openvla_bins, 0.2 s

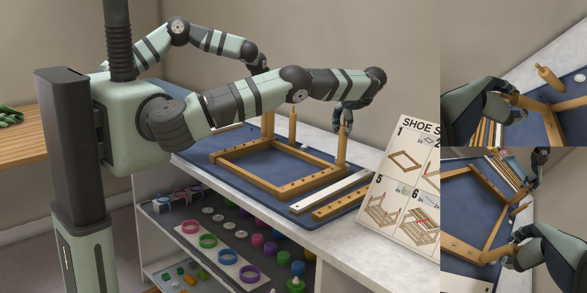R 371 -49 1365, 2 93 37, -36 -34 87, 30, tips 13 18 104, 20 61 105, 5 60 105, -8 34 56. L 178 -144 1606, 2 92 38, -47 35 -81, 29, tips 13 -18 104, 20 -61 105, 5 -60 105, -8 -34 55. Base. Camera 634, -2 -93 -38

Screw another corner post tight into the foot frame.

128 128 128 128 129 129 93 128 128 128 128 128 128 128 128 128 128 128 128 129 128 128 128 128 128 92 128 128 128 128 128 128 128 128 128 128 128 128 128 128 128
